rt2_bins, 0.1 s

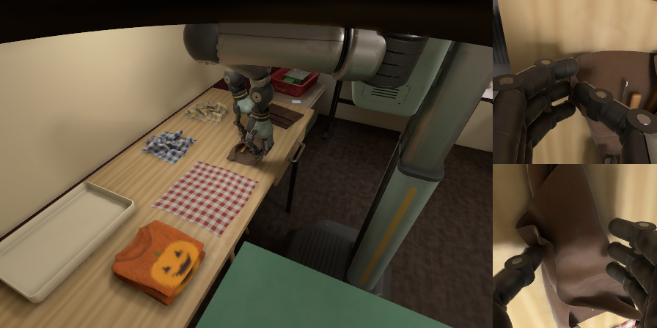R 478 -43 824, -33 0 -95, -94 3 33, 59, tips 0 -39 145, 23 38 146, 0 38 146, -23 37 146. L 386 102 840, 1 0 -100, 100 -4 1, 1, tips 0 8 142, 23 -6 144, 0 -10 146, -23 -5 144. Base. Camera 92 842 1446, 32 -70 -64, -91 -42 1

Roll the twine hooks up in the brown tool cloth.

0 125 128 129 128 128 128 135 128 128 128 128 128 128 128 128 128 128 128 128 128 128 128 128 128 128 255 128 128 128 128 128 128 128 128 128 128 128 128 128 128 128
